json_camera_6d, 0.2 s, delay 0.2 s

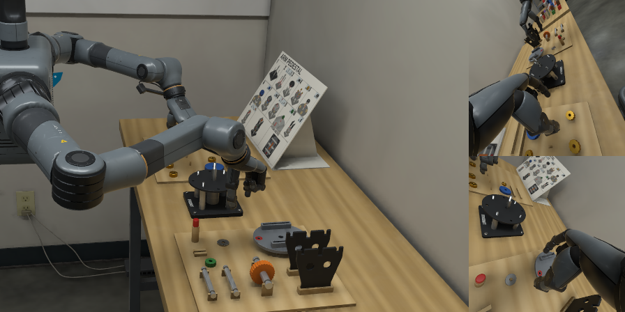R 20 99 1646, -5 91 40, 59 -30 75, 36, tips 17 10 124, 27 82 125, 6 44 75, -13 40 67. L -156 -32 2002, -6 92 39, -62 -34 70, 36, tips 17 -11 124, 27 -82 125, 6 -44 75, -13 -41 67. Base. Camera 1723, 6 -92 -39
{"right": {"position": [0.020, 0.099, 1.646], "rotation": [-0.803, -0.277, 0.528, 0.594, -0.295, 0.748], "gripper": 0.036, "thumb": [0.017, 0.010, 0.124], "index": [0.027, 0.082, 0.125], "middle": [0.006, 0.044, 0.075], "ring": [-0.013, 0.040, 0.067]}, "left": {"position": [-0.156, -0.032, 2.002], "rotation": [-0.779, 0.201, -0.594, -0.624, -0.344, 0.702], "gripper": 0.036, "thumb": [0.017, -0.011, 0.124], "index": [0.027, -0.082, 0.125], "middle": [0.006, -0.044, 0.075], "ring": [-0.013, -0.041, 0.067]}, "base": [0.000, 0.000, 0.000]}

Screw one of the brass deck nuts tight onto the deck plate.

{"right": {"position": [0.020, 0.098, 1.648], "rotation": [-0.803, -0.275, 0.529, 0.594, -0.293, 0.749], "gripper": 0.036, "thumb": [0.017, 0.010, 0.124], "index": [0.026, 0.081, 0.125], "middle": [0.006, 0.044, 0.075], "ring": [-0.013, 0.040, 0.068]}, "left": {"position": [-0.157, -0.032, 2.004], "rotation": [-0.779, 0.201, -0.594, -0.624, -0.342, 0.702], "gripper": 0.036, "thumb": [0.017, -0.011, 0.124], "index": [0.027, -0.081, 0.125], "middle": [0.006, -0.044, 0.076], "ring": [-0.013, -0.041, 0.067]}, "base": [0.000, 0.000, 0.004]}
